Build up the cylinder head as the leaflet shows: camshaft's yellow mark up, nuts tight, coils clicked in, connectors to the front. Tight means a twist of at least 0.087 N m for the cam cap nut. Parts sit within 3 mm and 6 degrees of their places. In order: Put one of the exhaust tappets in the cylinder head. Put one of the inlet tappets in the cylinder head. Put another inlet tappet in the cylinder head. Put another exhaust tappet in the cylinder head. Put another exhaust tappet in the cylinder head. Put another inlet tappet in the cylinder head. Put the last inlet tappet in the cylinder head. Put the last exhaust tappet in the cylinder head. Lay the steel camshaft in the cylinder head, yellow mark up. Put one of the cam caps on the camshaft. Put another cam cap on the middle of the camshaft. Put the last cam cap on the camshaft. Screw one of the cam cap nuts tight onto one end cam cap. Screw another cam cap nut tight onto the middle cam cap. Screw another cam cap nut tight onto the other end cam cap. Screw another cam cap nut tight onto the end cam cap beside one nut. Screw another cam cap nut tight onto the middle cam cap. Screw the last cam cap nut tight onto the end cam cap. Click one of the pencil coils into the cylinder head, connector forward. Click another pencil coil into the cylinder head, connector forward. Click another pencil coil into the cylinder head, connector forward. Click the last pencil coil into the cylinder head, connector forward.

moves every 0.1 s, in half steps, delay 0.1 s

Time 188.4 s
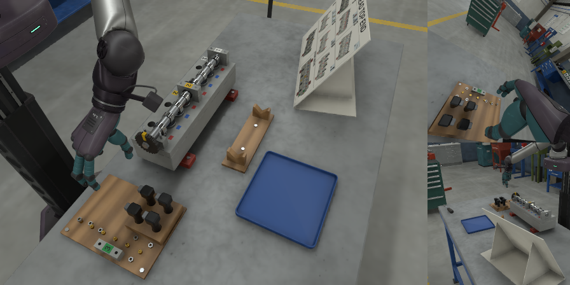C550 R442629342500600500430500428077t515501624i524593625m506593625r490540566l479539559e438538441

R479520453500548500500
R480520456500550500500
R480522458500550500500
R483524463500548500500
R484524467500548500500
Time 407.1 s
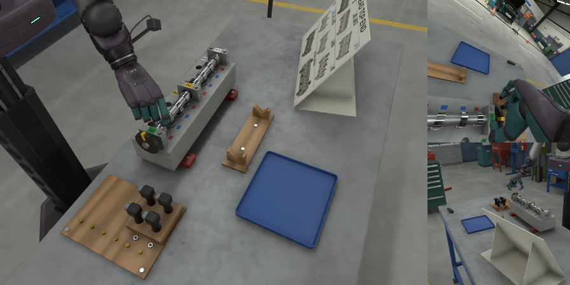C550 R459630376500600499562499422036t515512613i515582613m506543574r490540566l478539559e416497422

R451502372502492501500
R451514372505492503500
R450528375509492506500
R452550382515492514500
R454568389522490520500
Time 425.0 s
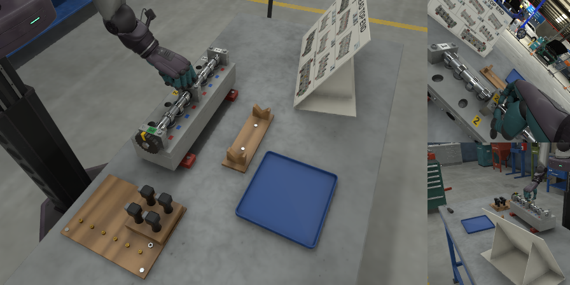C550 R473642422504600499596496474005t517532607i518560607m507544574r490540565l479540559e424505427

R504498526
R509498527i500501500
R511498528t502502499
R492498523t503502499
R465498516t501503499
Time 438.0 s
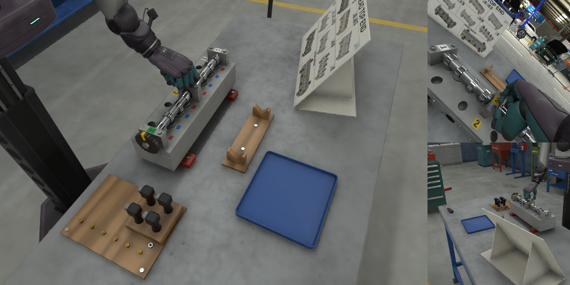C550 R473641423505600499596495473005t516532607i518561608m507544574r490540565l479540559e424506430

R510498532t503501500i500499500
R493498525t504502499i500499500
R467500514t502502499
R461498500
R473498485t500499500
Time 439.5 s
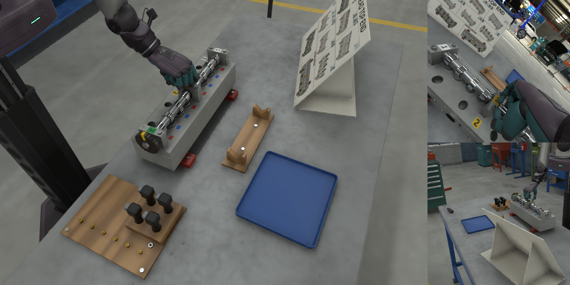C550 R473641422505600499596495473005t518532607i518561608m507544574r490540565l479540559e423505430

R510500534t501501500
R510498532t504501499
R492498525
R465500514t502502499
R461498498t500501500
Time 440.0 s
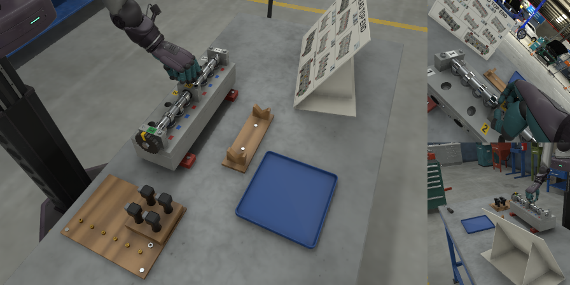C550 R474642429505600499596495474005t518533606i518561608m507544574r490540565l479540559e423505435

R475496485t499500500
R490498477
R492500473
R487500470
R484500465
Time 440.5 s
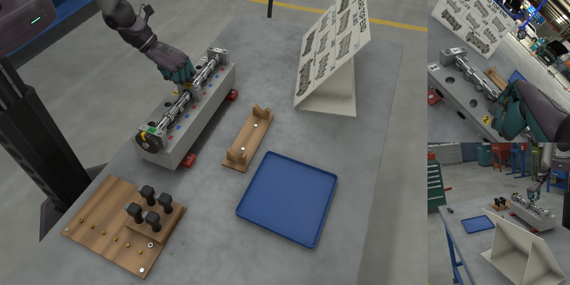C550 R470641428505600499597495475005t517533606i518561607m507544574r490540565l479540559e423505432

R502500461
R523500458
R523500467
R515498498
R506498526
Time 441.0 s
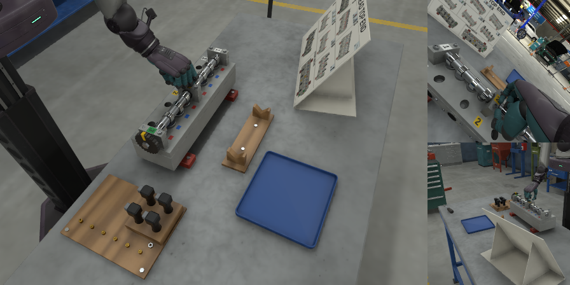C550 R473641422504600499596495473005t517533606i518561608m507544574r490540565l479540559e424505429

R506498534
R508500533
R510500532t506500501
R499498518
R488498505t510501500
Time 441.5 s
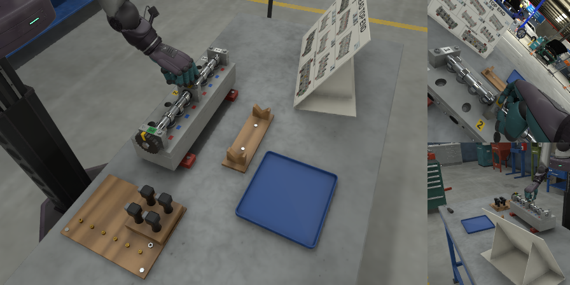C550 R473641426504600499596496474006t512531608i518561608m507544574r490540565l479540559e423506433

R482498489t507502498
Rt501501499
R489496493t498500500
hold
hold
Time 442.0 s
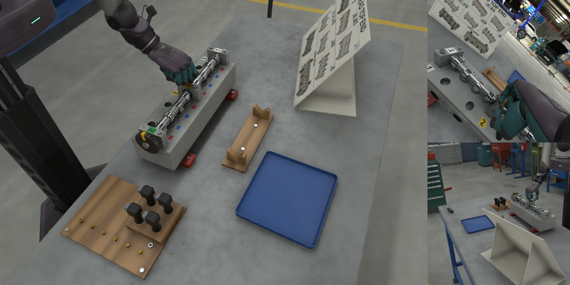C550 R472641426505600499596495474005t518533606i518561608m507544574r490540565l479540559e423505432

hold
R489500512
R482500520
R484500514
R491500496i500499500
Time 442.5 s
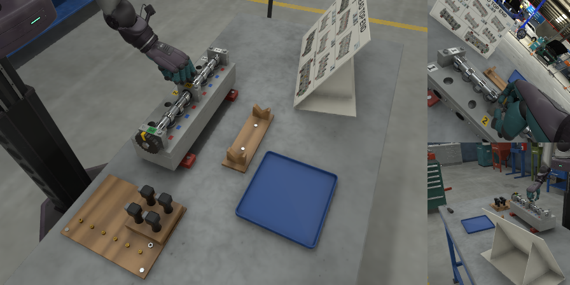C550 R470641428505600499596495474005t518533607i518562608m507544574r490540565l479540559e423505434

R495500478
R493500471
R484500467i500499500
R481500462
R498500460
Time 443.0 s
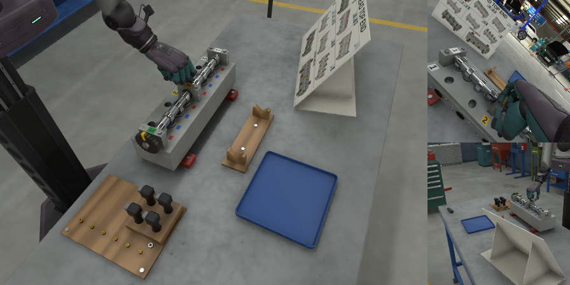C550 R470641424505600498596495474006t518533607i518564609m507544574r490540565l479540559e423504430

R524500477i500496498
R533498500i500499499
R521500516
R504498524
R502498525
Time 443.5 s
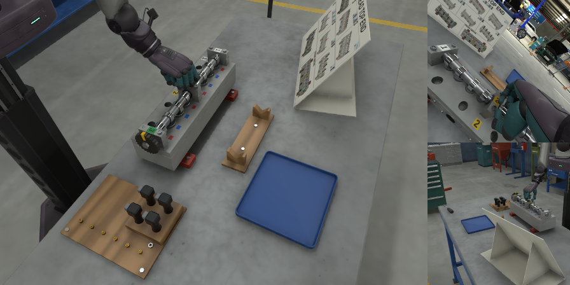C550 R473641423504600499596495474005t514533606i518561607m507544574r490540565l479540559e423505430

R507498529t504500500
R510498532
R493498525t505502499
R469498515
R461498498t500501500
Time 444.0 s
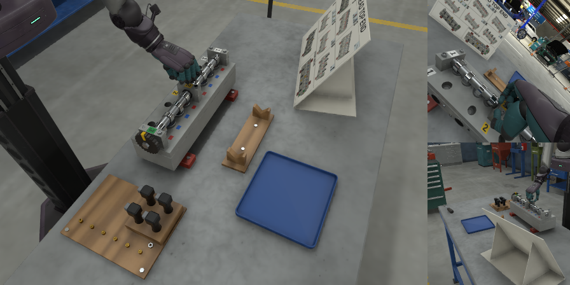C550 R473641429504600499596495474004t519533606i518561607m507544574r490540565l479540559e423505435

R475498485t499500500
R488498474
R493500471i500501501
R486500465
R483500463t499500500
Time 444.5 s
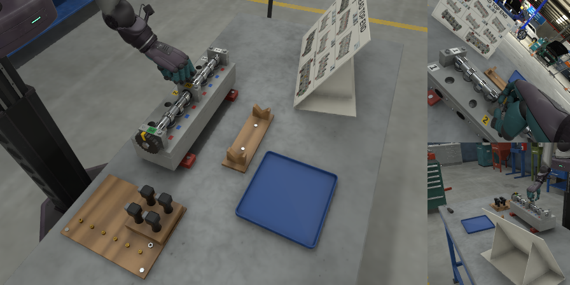C550 R470641428505600499597495475004t518533606i519561607m507544574r490540565l479540559e423504432

R500502459
R520502456
R522502464i498501502
R512500487i498501501
R506498524
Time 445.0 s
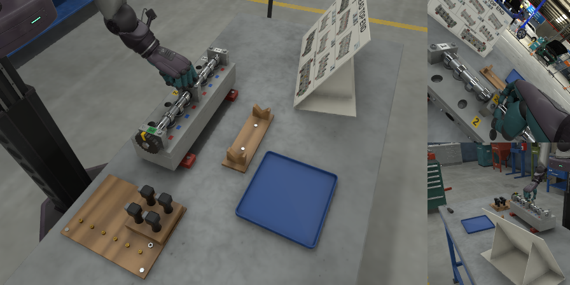C550 R473641421504600499596495473005t517533606i518562609m507544574r490540565l479540559e423505428

R506498534
R508498531i500500499
R508498531t505500500
R492500531
R472500530t509501499
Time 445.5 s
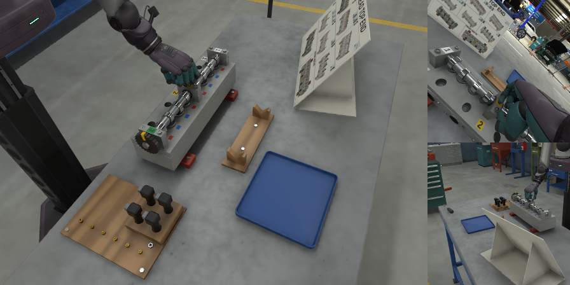C550 R473641428505600499596495474005t516532607i518561608m507544574r490540565l479540559e423505433

R471500509t509501499
R479498486t502500500
R489498472t499500500
R491498471
R486500467t498500500
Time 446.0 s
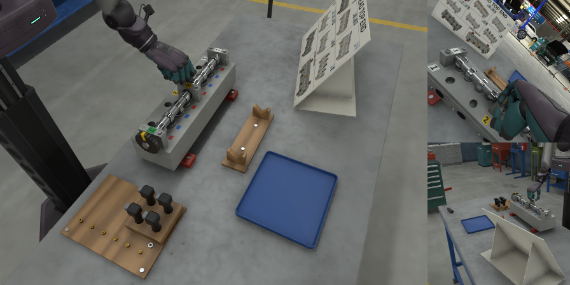C550 R470641428505600499597495475005t518533606i519561607m507544574r490540565l479540559e423505433

R483500463i499500501
R500500459
R520500456i499499501
R522500464
R511500480i498502502
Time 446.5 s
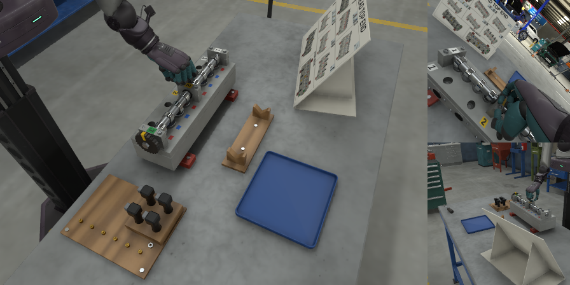C550 R473641422504600498596495474004t517533606i518561608m507544574r490540565l479540559e423505429

R505498522i500501500
R504498534
R508498531
R510498532t504500500
R492498531t507500500
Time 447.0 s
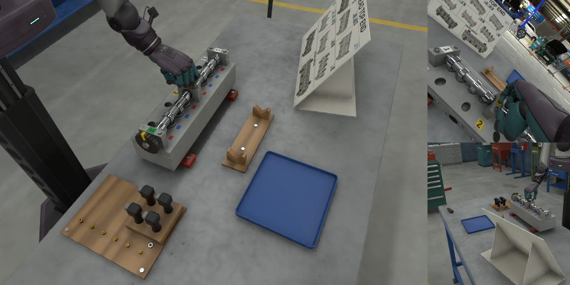C550 R473641425504600498596495473005t510533607i518561608m507544574r490540565l479540559e423505433

R472500530
R471500517t512501499
R478500488t503501500
R489498472t499500500
R492498469
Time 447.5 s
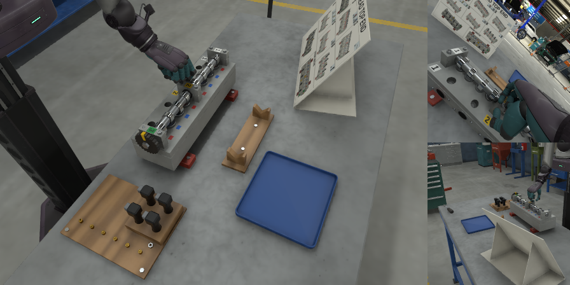C550 R470641428505600499597495474005t519533606i519562608m507544574r490540565l479540559e423505433

R486498467
R482498466i499499500
R494498474
R506498483i499498499
R510498486
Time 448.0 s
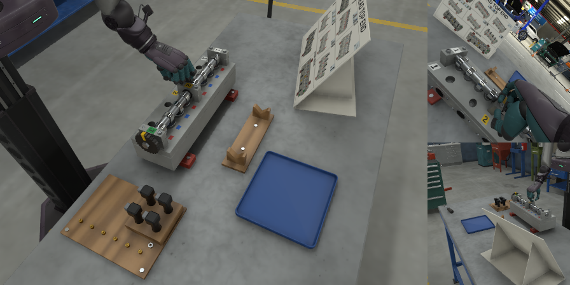C550 R471641425505600498597495474005t518533606i518562608m507544574r490540565l479540559e423505431

R505498495i499498499
hold
hold
hold
hold
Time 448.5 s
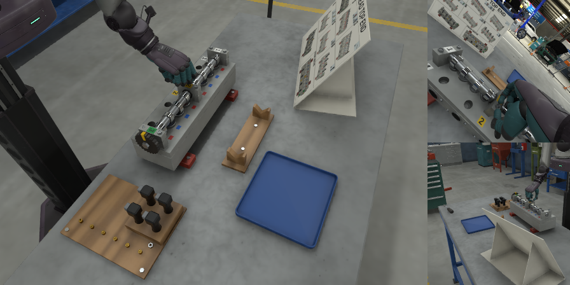C550 R472641425505600499596495474005t518533606i518561608m507544574r490540565l479540559e423505432

Ri500501500
hold
R498500499499496502500
R498502499501494502500t500505500i501495500
R499502498501494502500
hold
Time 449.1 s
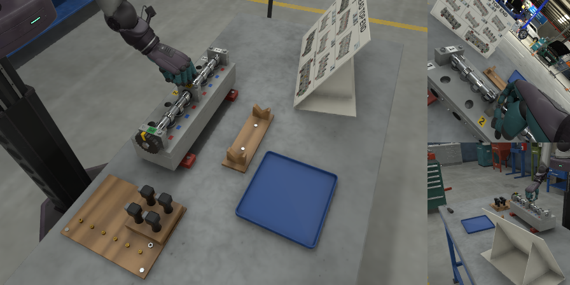C550 R472641425503600499597496476000t518536607i519558608m507544574r490540565l479540559e423505431

Rt500497500i499500500
Rt501506496i501493496m500500498r500500499l500500499
Rt502514490i503485490m500500497r500500497l500500497
R496500499500504500500t503520487i505480486m500500497
R496498501500526500500m500500497r500500497
R496500501500552500500t503520487i505479486m500500497r500500497l501501498
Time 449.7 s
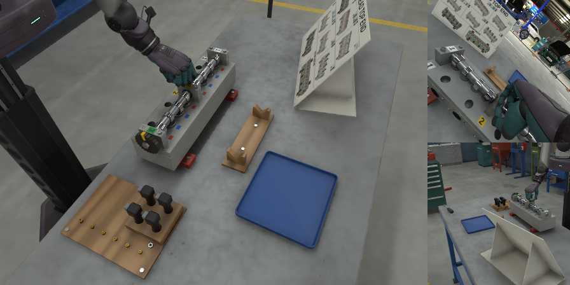C550 R472641425503600499596497473000t518537606i518557608m507544571r490540562l479540556e423505432

R494500500500568500500m500500497l501501498
R492502498500572500500i505479485m500500497r500500497l500501498
R494502500500564500500m500500497l500500498e463540666
R496500501500554500500m500500497r500501497l500500498e464542639
R498500501501544498500e480528577
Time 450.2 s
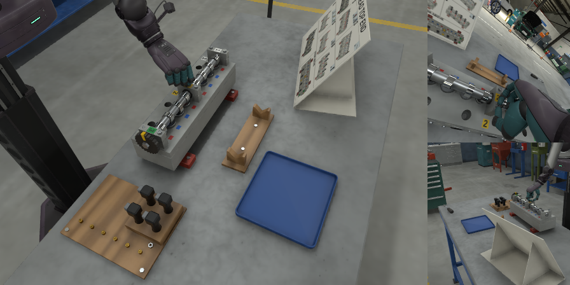C550 R472641425502600498571497430000t517536606i518557608m507544566r490541558l479541553e418510462

R498500501501540498500m500500497l500501498
R496500501500534500500
Rt505521486i505479484m500501498r499501499e513492464
Rt503511494i503488493m500501500r500501500
Rt501500500i500499500m500500501r500500501l500499501
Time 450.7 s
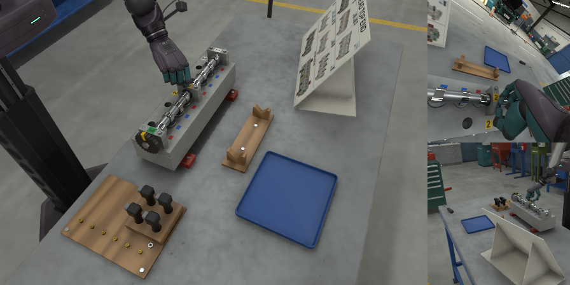C550 R471641425502600497558497419000t517536606i521557609m507545563r490542557l478542551e418510461

Rt499498500i497502500r500499501
Rt499494502i493506500m500499501
Rt500495500
Rt500498500i499503500
Ri500502500m500500502r500500501l501500501
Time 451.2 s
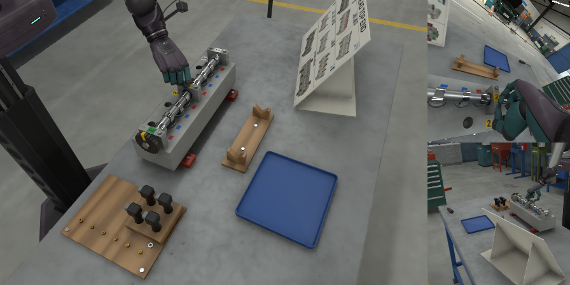C550 R471642426502600498558497419006t516532606i518562608m507544564r490541558l478540552e418510461

Rt501500500m500500506r500500503l500500503
Ri500500499r500500503l500499503
Rm499500506
R496496499t501500500m499500504r500500502l500500502
R496492499r500500502l501500502
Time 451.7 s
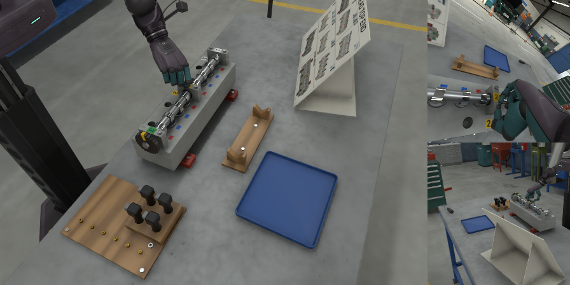C550 R471641426502600497558497419006t517532606i518563608m506543572r490540561l478540556e418510461

Rm500500502r500500502
Rr500500502l500500502
Rr500500502l500500502
R498498499r500500502
Rr500500502
Rl501500501
R497498497500498500500
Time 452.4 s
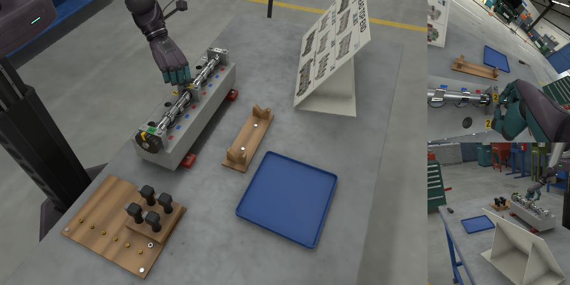C550 R471641426502600497558497419006t517532606i518563608m506543574r490540566l479540559e418509460

R499498498500486500500t500503499i500497499l501500500
R499498498501470498500t501500500i500499500
R496498499500460500500t500502499i500498499e487510534
R494498498499458502500t500499500i500500501
R494498498499460502500
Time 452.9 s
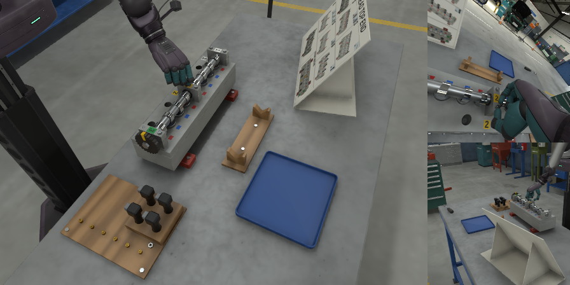C550 R471640426502600497575497434004t518533606i518561608m506543574r490540566l479540559e416510464

R497500497500458500500t500499501
R501504498501456498500
R500504500502456499500t500504500i501494499
R499504502502470499500t500505500
Ri501494500
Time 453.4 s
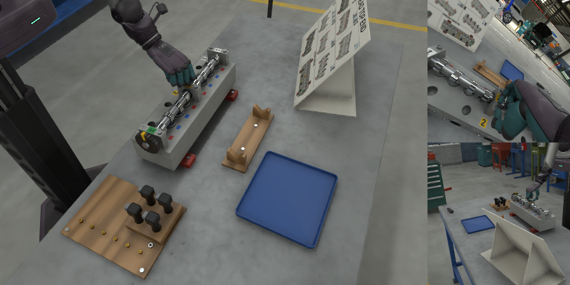C550 R472641425503600498590497456000t517536607i519557608m506543574r490540566l479540559e422506445

Rt500499500i500499500
R498498501500498500500t501506495i501492495m500500499r500500499l500500499
Rt502514490i503484489m500500497r500500497l500500497
R496500499500504500500t503519487i505480485
R496500499500524500500m500500497r500500497
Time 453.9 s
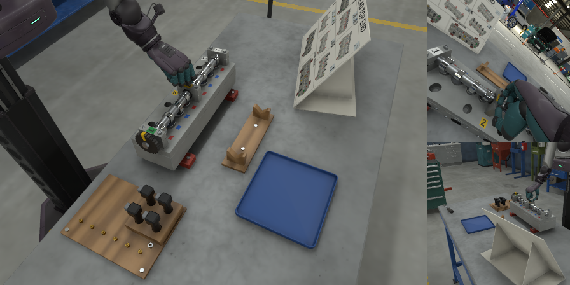C550 R472641425503600499590497457000t518536605i518557608m506543571r490540563l479540557e422506443

R494500498500546500500t503521487i505478484m500500497r500500497l500500498
R494500498500554500500m500500497l500500498
R490504497499550502500m500500497r500500497l501501498e453562674
R498502501501540498500m500500497l501501498e462554633
R498500501501536498500m500500497r500501497l500501498e489518541
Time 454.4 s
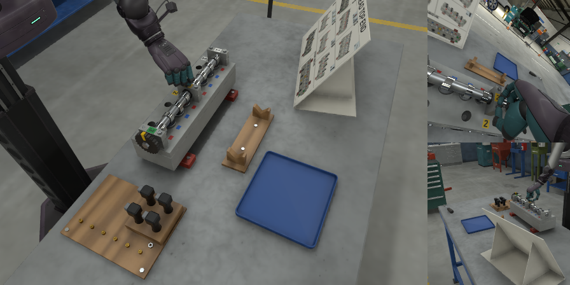C550 R471641425501600498572497431000t517537606i519557609m506543567r490540559l479540554e415513470

R498500501501540496500e520484447
R498500499500556500500m500501498l500500498
R496500501499562502500m500501498r499501498l500501498
R494500500499548502500
Rt505514492i503485490r500501500
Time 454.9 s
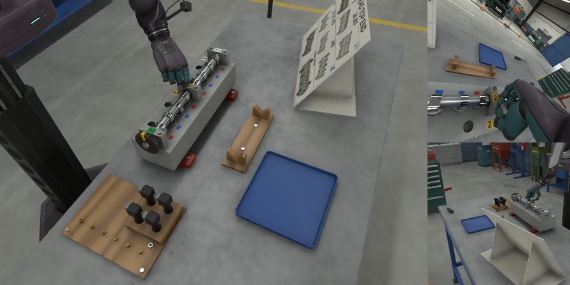C550 R472641426502600497543496410000t514536606i519557609m506544563r490542556l478542551e420510458

Rt502503498i501496498m500500501r501500501l500499501
Rt500498500i500501500r501499501l500499501
Rt500496500i500504500
Rt500494502i499505500
Rt500497500
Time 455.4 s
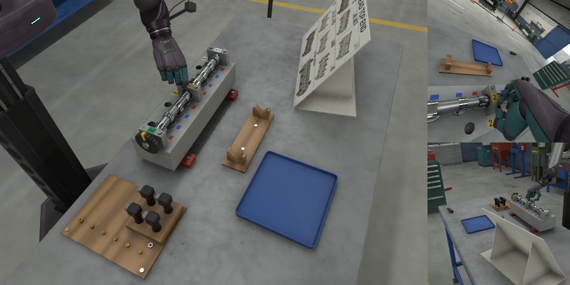C550 R471641426502600497540497408006t514532607i518561609m506544564r491541557l478541552e420510457

hold
R499498498t502500500i500501500m500499504r499499502l501499503
Rt502500500i500500499m500499507r499499506
Rt502500500m500499507
R498496499m500500505l501498503
R498494499t501500500r500500502
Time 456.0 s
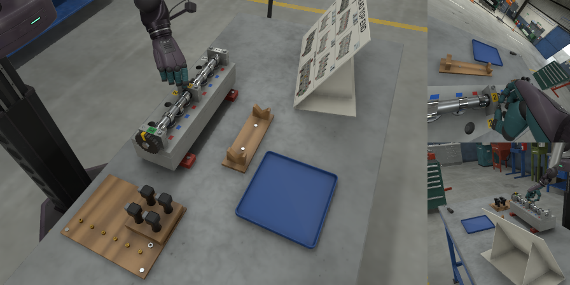C550 R471641426502600497540497408006t516532606i518562608m506543571r490540563l479540555e420510457

R498492499m500500502r500500502l500499503
Rr500500502
R496496499
Rr500501501l500501501
hold
Rl500501501
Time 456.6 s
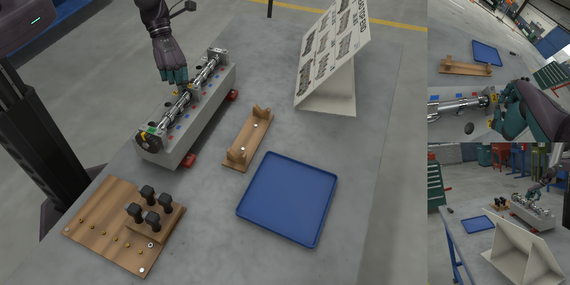C550 R471641426502600497540496408006t517532606i518562608m506543574r490540566l478539559e420510457

Rt500497500i499502500
R497480497t499487501i498514500
R495454495t497483506i497519506
R492436475502496501500t498486505i498516505
R486432449502490501500t498491504
R480450416502482501500e475456469
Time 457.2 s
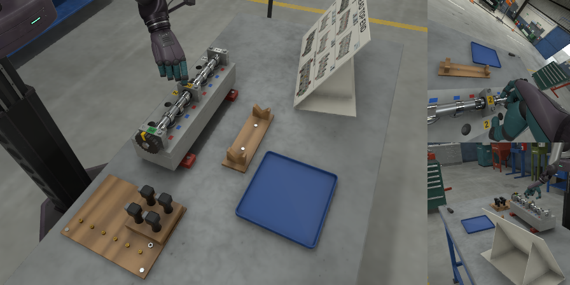C550 R471633424502600497541497409032t515515611i515581613m506543574r490541566l478539559e416502452

R476472393500476500500
R473490390499474502500t501499500
R474496400499476502500
R475498413501480502500e510506484
R474498415502482501500e512490431
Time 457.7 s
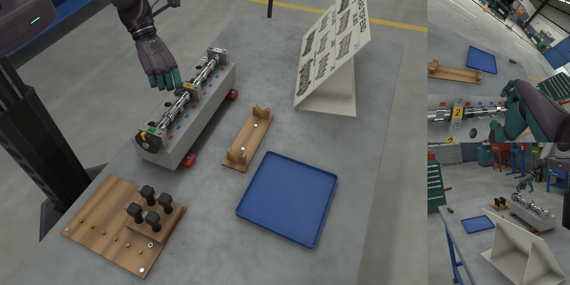C550 R467629403501600498556498417036t515512612i515582613m506543574r490541566l478539559e415500450

R475500407502482501500e510476366
R475498396500478500500
R473498388500474500500
R473496381501470498500
R470498377502470499500
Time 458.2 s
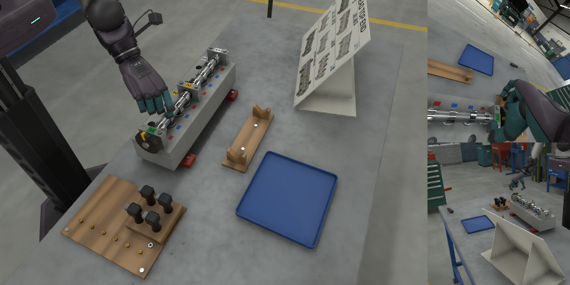C550 R461629379500600499570499428036t515511612i515582613m506543574r490541566l478539559e414495417

R471498371502470499500
R469504370502466501500
R469512372501464502500
R471524373504464507500
R472536375507468514500
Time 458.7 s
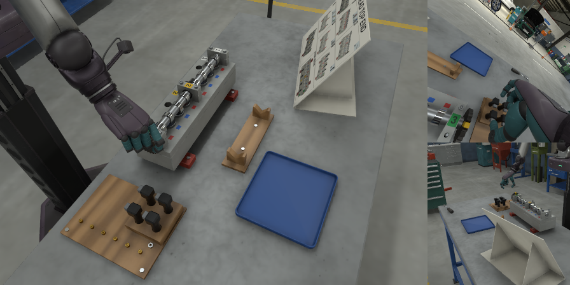C550 R456630355499600500584501445036t515511612i515582613m506543574r490541566l478539559e398498380

R475550380509470521500
R477562389512472526500
R478570401511472528500
R481570413512474526500
R484560434509478521500
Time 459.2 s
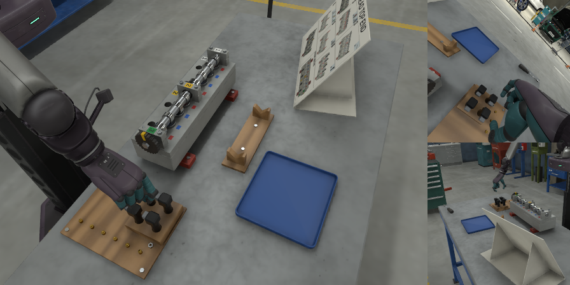C550 R450642331481598506592519465036t515511612i515583613m506543574r490541566l478539559e386517356

R490544452506484516500
R494524476504490509500
hold
hold
hold
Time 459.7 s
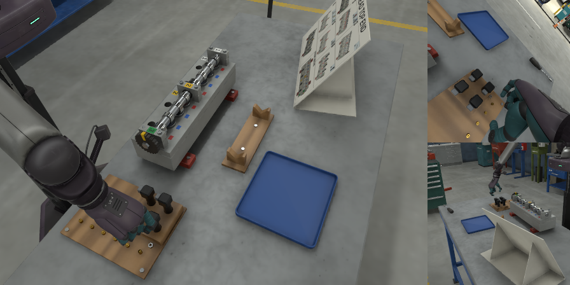C550 R448650323472596508592529475036t515511612i515583613m506543574r490541566l478539559e385526352

hold
hold
hold
R501498504
hold
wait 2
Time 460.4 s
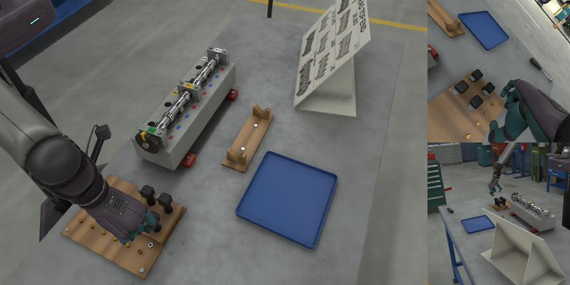C550 R449650324472596508592529475036t515511612i515583613m506543574r490541566l478539559e386526352

hold
R499508504500508500500
R501518504500516500500
R503532505500526500500
R503540505500534500500
R504542507500538500500
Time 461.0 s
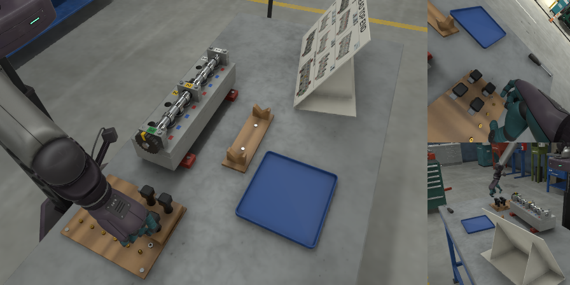C550 R449654324473596512588529464036t515511612i515583613m506543574r490541566l478539559e391527353

R505540505498536499500
R503536505498528499500
R501534504498520499500
R499534504
R501534504
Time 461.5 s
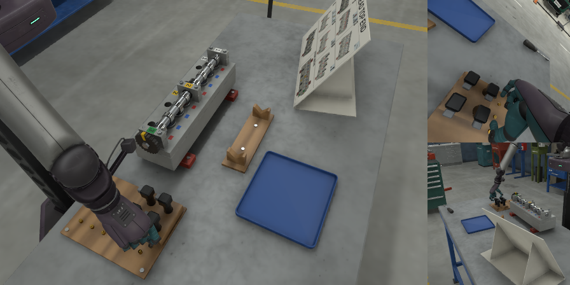C550 R450663325476596516580529447036t515511612i515583613m506543574r490541566l478539559e400531357

R501536504
R499534504
R499524504500500500500
hold
hold
